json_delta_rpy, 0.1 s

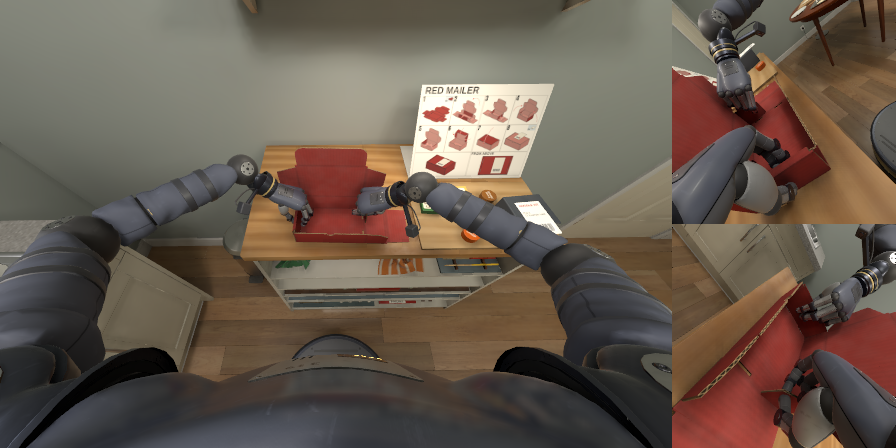R 534 -98 912, 37 0 -93, 0 100 0, 0, tips 18 42 106, 19 56 108, 6 45 63, -10 43 56, -22 42 51. L 501 116 919, -3 -4 -100, 2 100 -4, 13, tips 14 -32 124, 24 -61 126, 6 -60 125, -9 -39 60, -22 -39 59. Base. Head 0 57. Camera 113 0 1496, 55 0 -84, 0 -100 0

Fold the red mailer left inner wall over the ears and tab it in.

{"left": {"position": {"x": 0.0, "y": 1.1, "z": 5.1}, "rotation": {"roll": 1.0, "pitch": -0.5, "yaw": 0.2}, "grip": 0.08, "thumb": {"thumb_x": -0.3, "thumb_y": -1.5, "thumb_z": 0.1}}}
